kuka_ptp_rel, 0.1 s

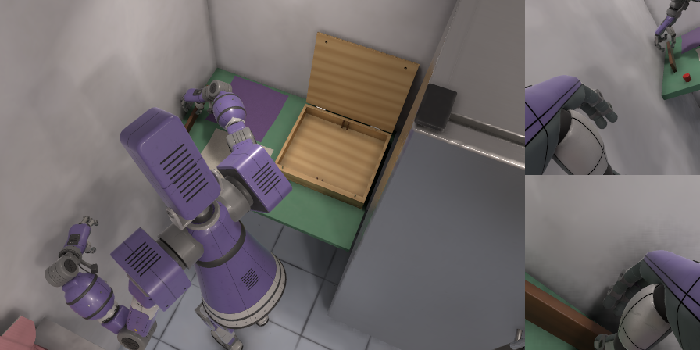R joints 53 26 12 42 52 -59 -62, 602 -403 73, 18 7 -98, 91 37 19, 31, tips 15 24 124, 24 70 125, 6 69 125, -10 41 66. L joints 10 23 25 129 71 -88 -34, 368 231 225, 22 -25 -94, -67 66 -34, 69, tips 15 -5 124, 23 -89 125, 6 -89 125, -10 -40 66. Torso joints 511. Base. Camera -451 247 1687, 34 -34 -88, -73 -68 -2

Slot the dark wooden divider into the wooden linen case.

R: PTP_REL {A1 1.52, A2 -0.18, A3 0.15, A4 -4.37, A5 0.81, A6 1.72, A7 -3.09}
R: GRIP(24.1)
R: SET_thumb({thumb_x -1.0, thumb_y -10.4, thumb_z 3.0})
R: SET_index({index_x 1.0, index_y 2.7, index_z 1.0})
R: SET_middle({middle_x 0.0, middle_y 4.4, middle_z 2.0})
R: SET_ring({ring_x 0.0, ring_y -1.0, ring_z 2.0})
L: GRIP(69.1)
